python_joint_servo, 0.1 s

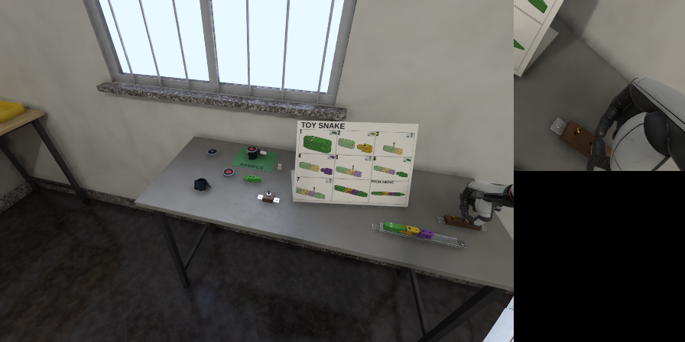R joints 27 43 70 18 41 -63, 788 -281 29, 1 -7 -100, 100 10 0, 0, tips 24 54 155, 27 76 157, 9 62 97, -14 57 86, -30 57 78. Torso joints 360. Base. Camera 23 186 678, 73 28 -63, 36 -93 0
arm.servo_j([0.466, 0.758, 1.226, 0.315, 0.719, -1.102])
arm.gripper.move(0.000)
arm.move_thumb(0.024, 0.054, 0.155)
arm.move_index(0.027, 0.076, 0.157)
arm.move_middle(0.009, 0.062, 0.097)
arm.move_ring(-0.014, 0.057, 0.086)
arm.move_little(-0.030, 0.057, 0.078)
torso.move(0.360)
base.move(0.000, 0.000, 0.000)

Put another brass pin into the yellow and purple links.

arm.servo_j([0.467, 0.743, 1.209, 0.286, 0.753, -1.088])
arm.move_thumb(0.024, 0.058, 0.153)
arm.move_index(0.027, 0.073, 0.156)
arm.move_middle(0.009, 0.063, 0.095)
arm.move_ring(-0.014, 0.058, 0.085)
arm.move_little(-0.030, 0.057, 0.076)
